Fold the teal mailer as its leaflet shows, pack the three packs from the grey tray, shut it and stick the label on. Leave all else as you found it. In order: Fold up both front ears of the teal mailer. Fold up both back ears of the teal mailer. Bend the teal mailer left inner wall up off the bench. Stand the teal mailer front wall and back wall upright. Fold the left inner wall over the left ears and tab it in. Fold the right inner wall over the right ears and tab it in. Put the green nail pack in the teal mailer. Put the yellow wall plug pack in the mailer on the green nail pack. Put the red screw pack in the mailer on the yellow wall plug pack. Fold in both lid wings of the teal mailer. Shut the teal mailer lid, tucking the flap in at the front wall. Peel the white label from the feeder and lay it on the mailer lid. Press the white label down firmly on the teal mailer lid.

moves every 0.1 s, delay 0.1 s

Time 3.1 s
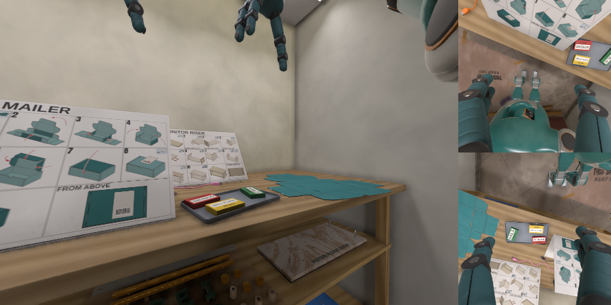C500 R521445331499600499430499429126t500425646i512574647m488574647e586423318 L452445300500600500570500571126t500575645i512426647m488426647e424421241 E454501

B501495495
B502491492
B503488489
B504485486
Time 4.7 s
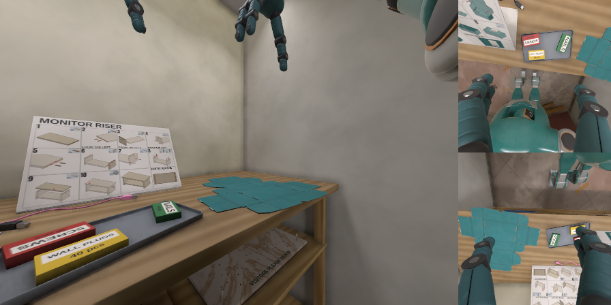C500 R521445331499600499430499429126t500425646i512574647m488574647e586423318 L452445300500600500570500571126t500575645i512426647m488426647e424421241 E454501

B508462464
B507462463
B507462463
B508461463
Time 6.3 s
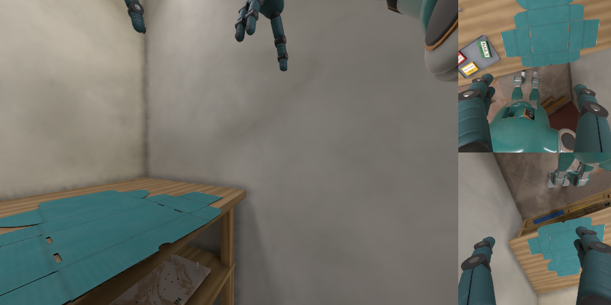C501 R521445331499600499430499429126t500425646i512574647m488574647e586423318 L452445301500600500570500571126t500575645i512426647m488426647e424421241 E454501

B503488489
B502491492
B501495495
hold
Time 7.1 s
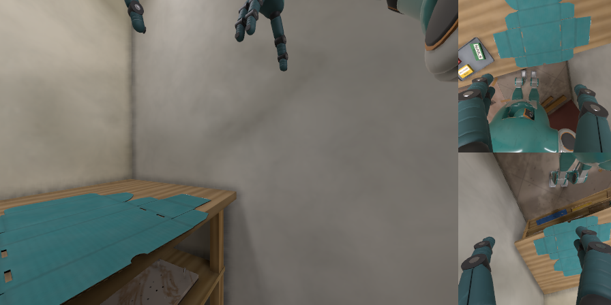C500 R521445331499600499430499429126t500425646i512574647m488574647e586423318 L452445300500600500570500571126t500575645i512426647m488426647e425421241 E454501

E507502
E529508
E561518
E593527
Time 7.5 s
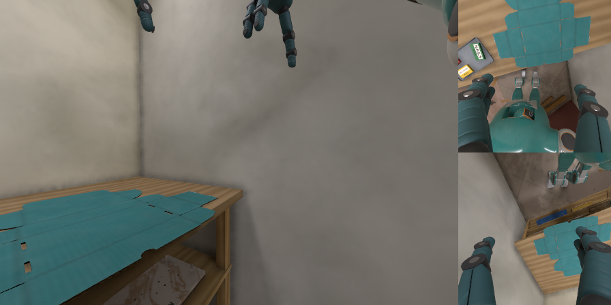C503 R537444327499600499420499441126t500425646i512574647m488574647e599422304 L463444307500600500580500560126t500575645i512426647m488426647e427420253 E463503

E614533
E620535
E607531
E577522
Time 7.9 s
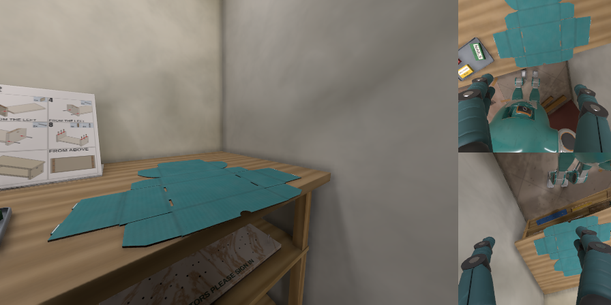C510 R575442302499600500402499481126t500425646i512574647m488574647e621419254 L501442316500600500598500519126t500575645i512426647m488426647e444417282 E489511

hold
hold
hold
hold
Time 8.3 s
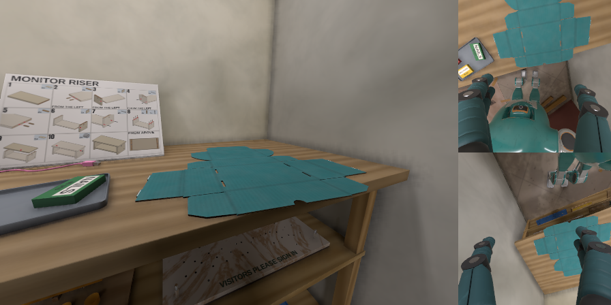C513 R585441290499600500400499496126t500425646i512574647m488574647e623418236 L513441315500600500600500504126t500575645i512426647m488426647e453417290 E497513

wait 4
R501500500500501500500
R502501501500504501500
R503503502501507501500
R505504503501510502500
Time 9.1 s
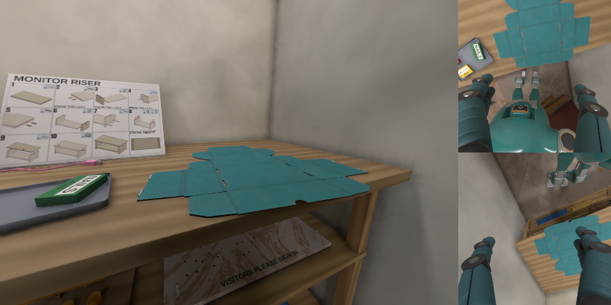C513 R586442291498600501400498502126t500425646i512574647m488574647e624419236 L513441315500600500600500504126t500575645i512426647m488426647e453417290 E497513

R506504504501513503500e504505497
R507506506502515503500e505505496
R507507507502518503500e506507498
R508508507501520504500e507509499
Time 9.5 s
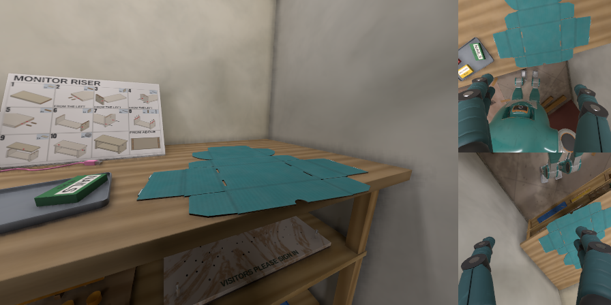C513 R588444293494600503402494521126t500425646i512574647m488574647e627422235 L513441315500600500600500504126t500575645i512426647m488426647e453417290 E497513

R508510508501522505500e508511500
R508512510500524505500e509513501
R507513511500526506500e508513502
R506514512499527507500
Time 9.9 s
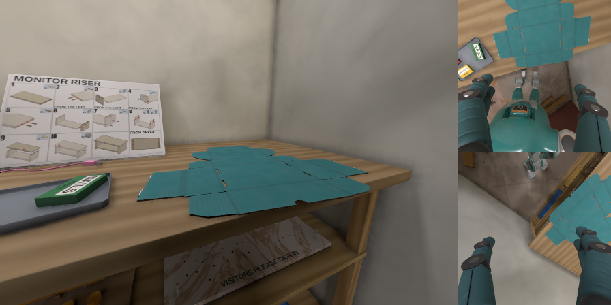C513 R592449297487599507420485558126t500425646i512574647m488574647e630428236 L513441315500600500600500504126t500575645i512426647m488426647e453417290 E497513

R505515513498528507500e508514504
R503516515498529507500e508515506
R500517516497529507500e507515508
R497518517496530508500e506515510
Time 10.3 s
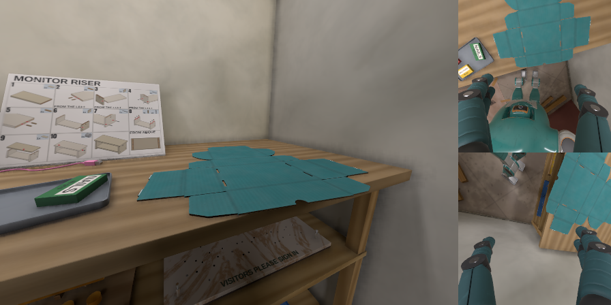C513 R593456304480597510454481587126t500425646i512574647m488574647e634434238 L513441315500600500600500504126t500575645i512426647m488426647e453417290 E497513

R495518518495530507500e505515512
R492518518495529507500e504513514
R489519518494530507500e503512514
R486517518494529507500e501509516
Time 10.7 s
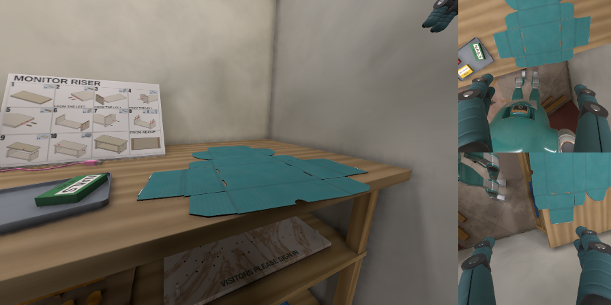C513 R590463311475596513493485599126t500425646i512574647m488574647e635440245 L514441315500600500600500504126t500575645i512426647m488426647e453417290 E497513

R484517518493529506500e498508517
R482516517493528505500e498506518
R480514516493527504500e496504518
R479514515493527504500e495502518
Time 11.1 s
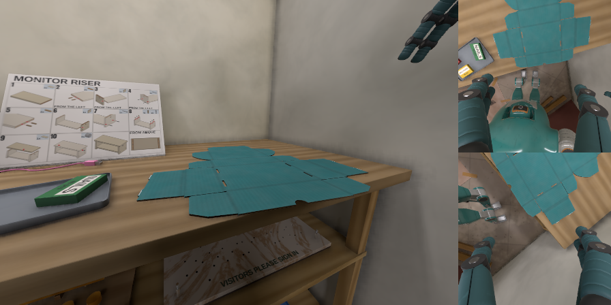C513 R581472320472595513541500591126t500425646i512574647m488574647e634443253 L513441315500600500600500504126t500575645i512426647m488426647e453417290 E497513

R479512514494526503500e494499517
R479511513494525503500e493496516
R479509512495523502500e493496515
R480508510496522501500e492495515
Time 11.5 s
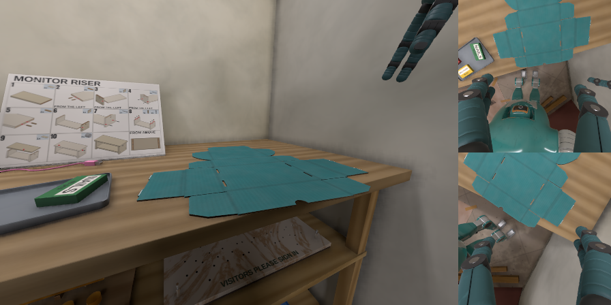C513 R572476325474595514572509569126t500425646i512574647m488574647e631442261 L513441315500600500600500504126t500575645i512426647m488426647e453417290 E497513

R481508509496522501500e492494513
R482507508497521501500e492492511
R484505506498519501500e492492510
R486504506498518500500e492491509
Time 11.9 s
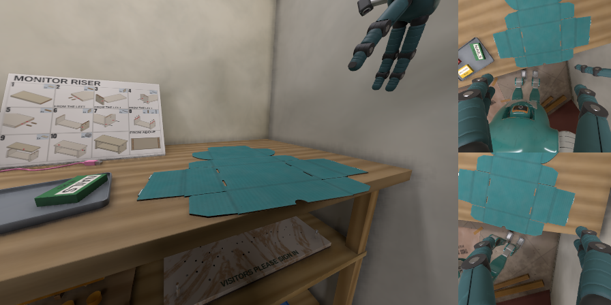C513 R564479329478596517589513543126t500425646i512574647m488574647e628439266 L514441315500600500600500504126t500575645i512426647m488426647e453417290 E497513

R488504505498517500500e492491508
R490503504499515500500e493492506
R492502504500513500500e494492504
R494502503500511500500e495493503
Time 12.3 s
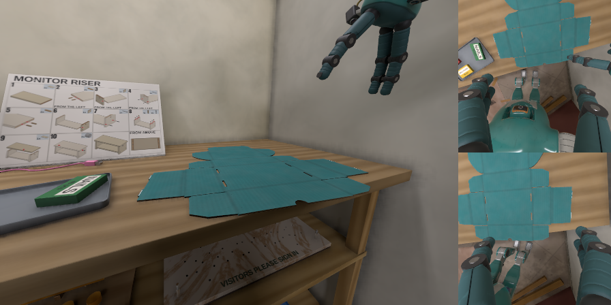C513 R560481331482596519596514522126t500425646i512574647m488574647e624435269 L513441315500600500600500504126t500575645i512426647m488426647e453417290 E497513

R494501502500509500500e495494503
R495501502500507500500e496494502
R497501501500505500500
R499500501500503500500
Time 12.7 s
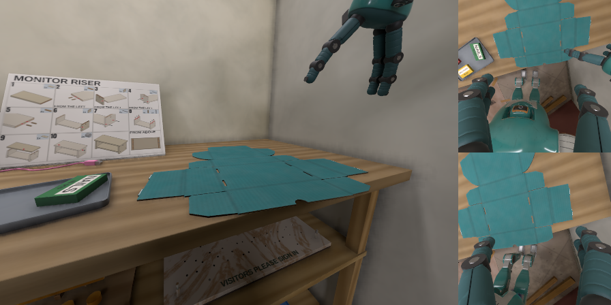C513 R558481332484596521599514510126t500425646i512574647m488574647e623433270 L513441315500600500600500504126t500575645i512426647m488426647e453417290 E497513

R500500500500502500500
R500500500
hold
hold
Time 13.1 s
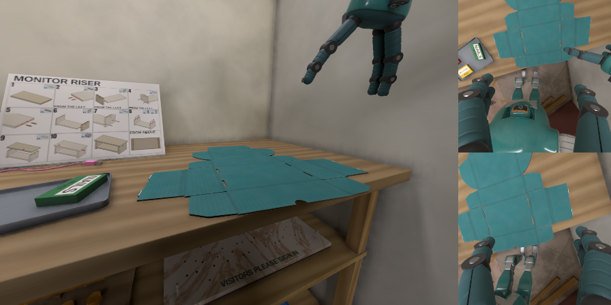C513 R558481332485596522599514507126t500425646i512574647m488574647e622433270 L513441315500600500600500504126t500575645i512426647m488426647e453417290 E497513

R499507509t500508500i500492500m500492500 L496510500501500499500t500492500i500509500m500509500e488500502
R499515520t500512500i500488500m500488500 L491522499502500499500t500488500i500512500m500512500e475502503
R499522530t500511500i500489500m500489500 L486534498503500498500t500489500i500511500m500511500e466509507
R499526536t500508499i500490499m500490499 L483542498504500498500t500491500i500511500m500511500e463515509
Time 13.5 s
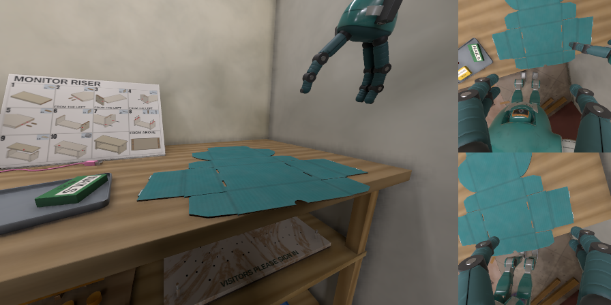C513 R557487340485597521599514507109t500436646i512562647m488562647e620434275 L510450315502600503600498504109t500564646i512438647m488438647e444418292 E497513

R498527539t500507500i500489500m500489500 L482544497504500498500t500493500i500511500m500511500
R499528539t500506500i500489500m500489500 L483544497504501497500t500494500i500511500m500511500
R499528539t500506500i500488500m500488500 L483544497504501497500t500494500i500511500m500511500
R498528538t500507500i500489500m500489500e480512524 L482544497503500498500t500494500i500511500m500511500
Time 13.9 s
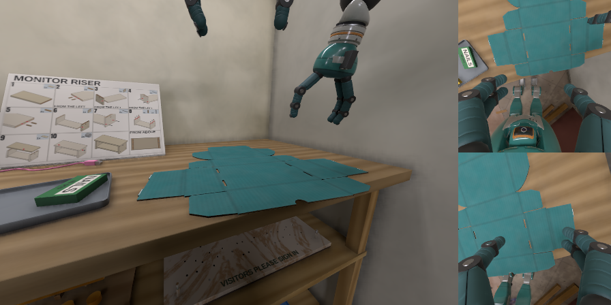C513 R557499357485597521599514507088t500444646i512549647m488549647e612439286 L502470314505599510600494503088t500556646i512451647m488451647e428427295 E497513

R498528538t500508500i500489500m500489500e477511524 L483544497503500498500t500493500i500511500m500511500
R499528537t500508500i500488500m500488500 L483545497504501498500t500492500i500511500m500511500e474525503
R499532531t500509500i500488500m500488500 L482545498504501498500t500491500i500512500m500512500e474527502
R499534522501499500500t500509500i500488500m500488500 L482544498504500498500t500491500i500512500m500512500
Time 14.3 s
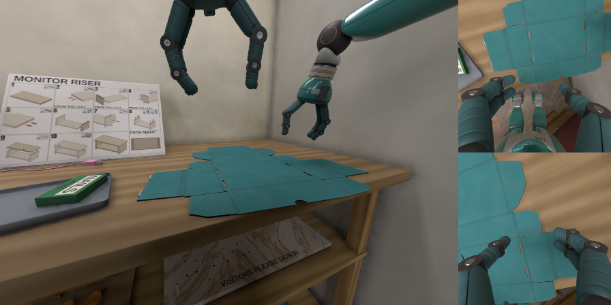C513 R556515374485597521599514507061t500455646i512533647m488533647e602446297 L494492312509598516600490502062t500545646i512466647m488466647e416438296 E497513

R500527511t500509500i500495500m500495500 L483543497504500498500t500491500i500505500m500505500
R500518503t500511500i500494500m500494500 L484544497504500497500t500490500i500506500m500506500
R500508500t500512500 L485544497504500498500t500488499
Rt500503499i500496499m500496499 L487544498503500499500t500499499i500502499m500502499
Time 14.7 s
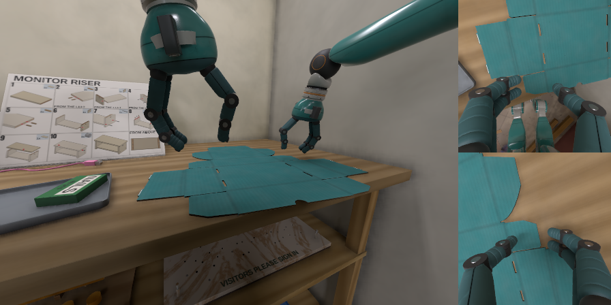C513 R556522376485596522599514508043t500467646i512527647m488527647e600450299 L487510311512597521599487502045t500534646i512472647m488472647e407448296 E497513

Rt500514496i500488497m500488497 L492538499502500499500t500491498i500509498m500509498
Rt500503499i500498499m500498499 L497529499t500496500i500501500m500501500
Rt500513497i500493498m500493498 L500515500e499504501
Rt500498502i500506502m500506502 Lt500495499i500502499m500502499e500498500
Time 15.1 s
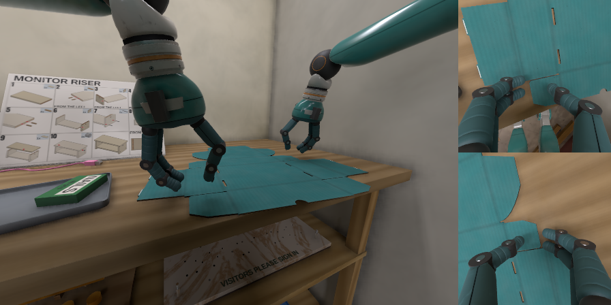C513 R556522376485596522599514508028t500476644i512521645m488521645e601450299 L485522311513596523599486501036t500529645i512476646m488476646e405455296 E497513

Lt500498500i500498500m500498500
Ri500506501m500506501
Lt500501501
hold
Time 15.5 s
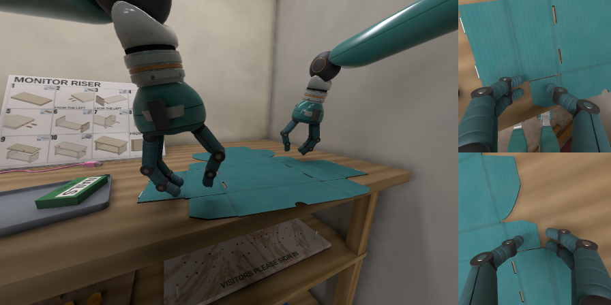C513 R556523376485596522599514508036t500473646i512526646m488526646e600451299 L485523311513596523599486501036t500527645i512474646m488474646e405456296 E497513

R500501500 L500501500
R500504500 L500504500
R501507501 L500508500
R501510502 L500510499
R501510501 L500510499
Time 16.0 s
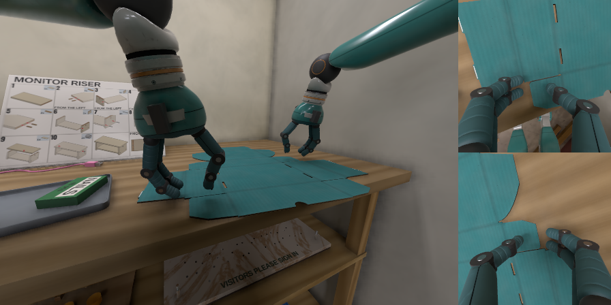C513 R557525376485596522599514508036t500473646i512526646m488526646e600452299 L485526311513596523599487502036t500527646i512474646m488474646e405458296 E497513

R501508501 L500507500
R501506500 L500505500
R500504500 L500505500
Rm500501501 Lm500499502
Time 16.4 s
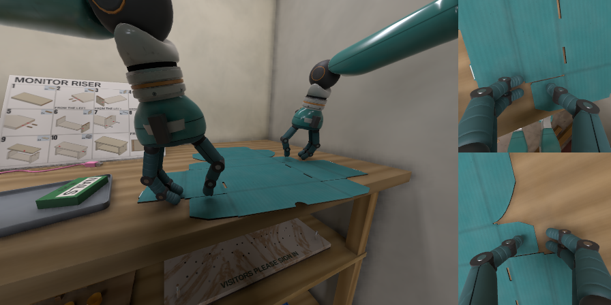C513 R557527377485596522599513508036t500473646i512526646m488525645e600453300 L485527311512596523599487501035t500527646i512474646m488475645e405458296 E497513

Lm500498502
Lm500498503
R498503499m500502502 L502504501m500497503
R497503497 L504503504
R495503494 L504503507m500497503
R493504493 L503502511
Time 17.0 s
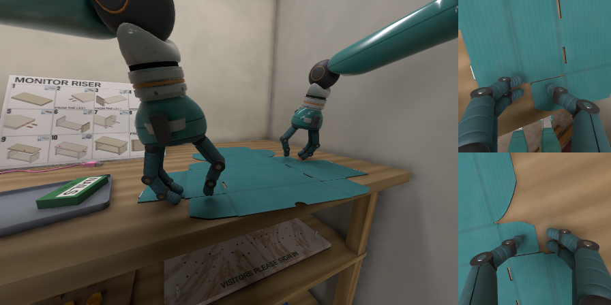C513 R556527375485596522599513508036t500473646i512526646m488526647e600453299 L486527312512597523599487501036t500527646i512474646m488475646e406458297 E497513

R491504495 L497501514m500496502
R490504498 L488502517
R489504499 L482502518
R488504500m500499501 L479502518m500494501
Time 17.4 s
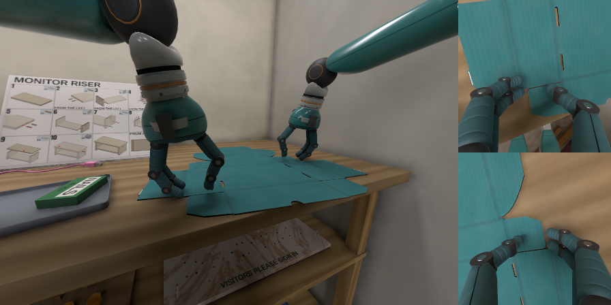C513 R553527374486596522599513508037t500473646i512526646m488528647e599452300 L483527317513597523599487501035t500527646i512474646m488476647e402459295 E497513

R488504501m500498501 L479502518
R488504502 L479502518m500493501
R487504502m500497501 L479502518
R485504502 L479502518
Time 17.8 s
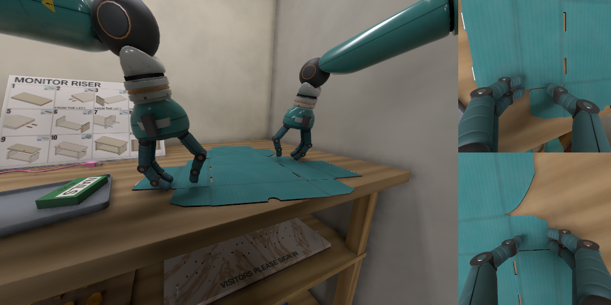C513 R548527375486596522599513508037t500473646i512526646m488528647e596453302 L474527324513597523599487501035t500527646i512474646m488475647e396459291 E497513

R484504501m500497500 L479502519m500493501
R485504501 L479502519
R488504501 L481502517
L485502514m500494502
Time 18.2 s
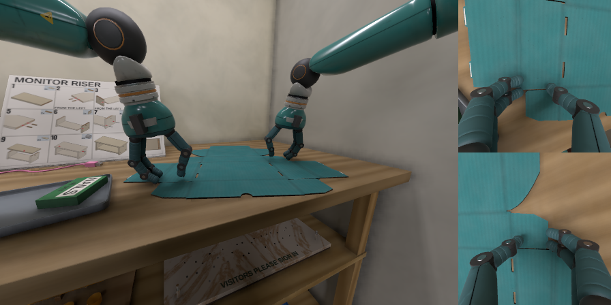C513 R542527375486596522599513508036t500473646i512526646m488526647e593453303 L466527332513597523599487501036t500527646i512474646m488474646e392459288 E497513

L490502509
L495502504
L498502502
hold
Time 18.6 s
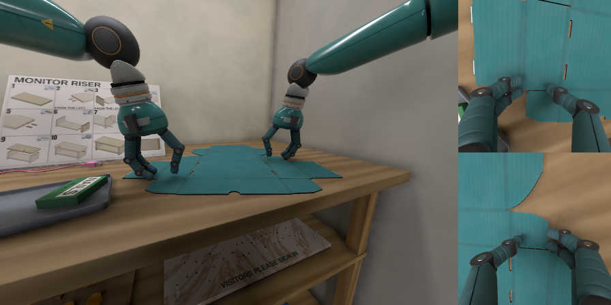C513 R542527376485596522599513508036t500473646i512526646m488526647e592453303 L463527335513597523599487501036t500527646i512474646m488473647e391459287 E497513

Rm500499500 Lm500495501
Le501491500
Re499498501 Le504483500
Le504481500
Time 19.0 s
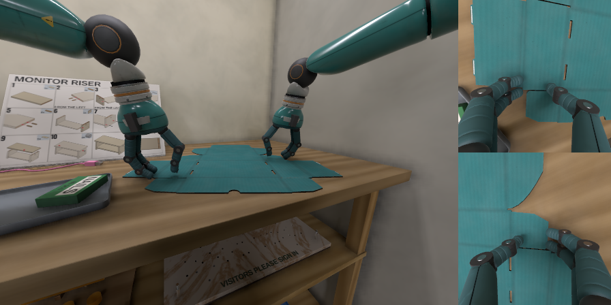C513 R542526376485596522599513508036t500473646i512526646m488525646e592452304 L463526335513597523599487501036t500527646i512474646m488474647e392454287 E497513

Le505480500
Re500499500 L499502501m500496501e506480500
Le506479499
Rm500501501 Le509479500
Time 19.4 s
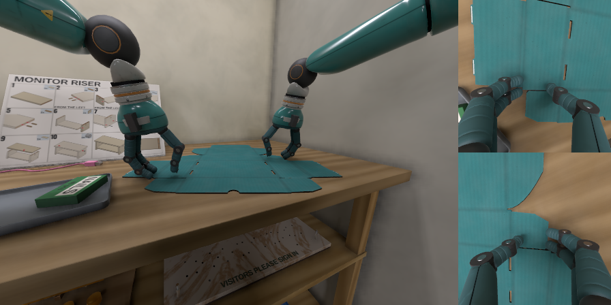C513 R542526376485596522599513508035t500473646i512526646m488525646e592451304 L463526335513597523599486502037t500527646i512474646m488473647e395445287 E497513

L499501501e507482499
Lm500497501e503491499
Rm500502501
hold
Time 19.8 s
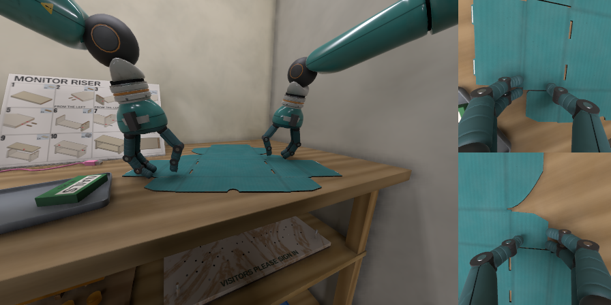C513 R542526376485596522599513508036t500473646i512526646m488525646e592451303 L463526335513597523599486502037t500527646i512474646m488473647e397440287 E497513

Lm500498501
Rm500503501
R500502500 L500501500
R501497500 L499498499
R503492498 L499495498m500498501
R505489488498500503500m500501500 L499492496499501498500m500500501
R506490476496500506500 L498491494498502496500m500502499
